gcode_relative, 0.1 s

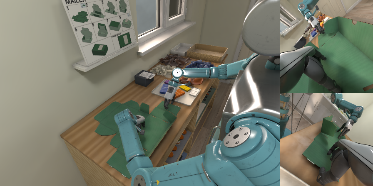R 458 -238 5, 0 5 -100, 5 100 5, 30, tips 16 15 109, 16 75 108, 6 43 74. L 495 42 14, 2 -1 -100, -17 99 -1, 65, tips 15 10 123, 15 -96 126, 6 -44 74. Base. Camera 130 499 686, 49 -65 -58, -82 -57 -6

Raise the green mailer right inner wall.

T1 G91 G1 X0.0 Y0.0 Z0.0 A0.0 B0.0 C0.0 S14.1
T1 M100 (thumb) 0.7 0.7 -1.5
T2 G91 G1 X0.0 Y0.0 Z0.0 A0.0 B0.0 C0.0 S50.3
T2 M100 (index) 0.1 -1.3 -0.3
